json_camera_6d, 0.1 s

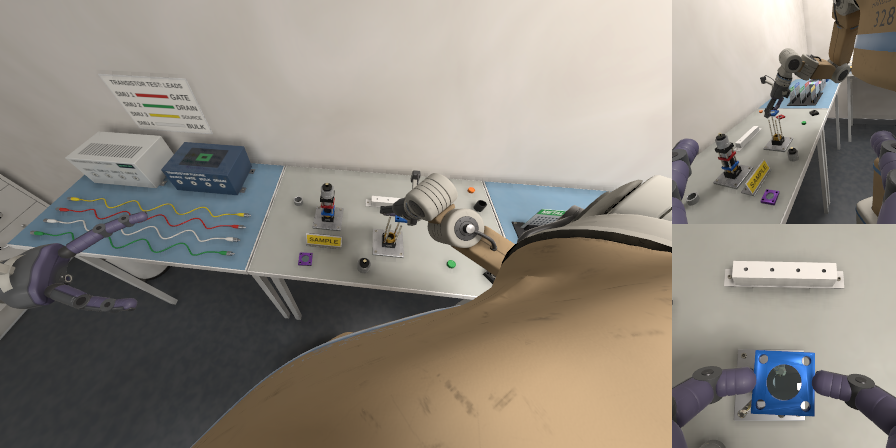R 191 -26 644, 7 10 99, 99 11 -9, 37, tips 0 -27 130, 0 27 130. L -318 52 349, 96 -19 22, 28 85 -46, 126, tips 0 75 146, 0 -74 147. Base. Camera 647, 0 -58 -81
{"right": {"position": [0.191, -0.026, 0.644], "rotation": [0.122, -0.989, 0.089, 0.990, 0.115, -0.086], "gripper": 0.037, "thumb": [0.000, -0.027, 0.130], "index": [0.000, 0.027, 0.130]}, "left": {"position": [-0.318, 0.052, 0.349], "rotation": [0.102, -0.498, -0.861, 0.278, 0.846, -0.456], "gripper": 0.126, "thumb": [0.000, 0.075, 0.146], "index": [0.000, -0.074, 0.147]}, "base": [0.000, 0.000, 0.000]}

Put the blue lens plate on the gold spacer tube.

{"right": {"position": [0.175, -0.017, 0.641], "rotation": [0.096, -0.991, 0.093, 0.994, 0.091, -0.059], "gripper": 0.022, "thumb": [0.000, -0.022, 0.128], "index": [0.000, 0.019, 0.128]}, "left": {"position": [-0.318, 0.052, 0.349], "rotation": [0.102, -0.499, -0.861, 0.278, 0.845, -0.457], "gripper": 0.126, "thumb": [0.000, 0.075, 0.146], "index": [0.000, -0.074, 0.147]}, "base": [0.000, 0.000, 0.000]}
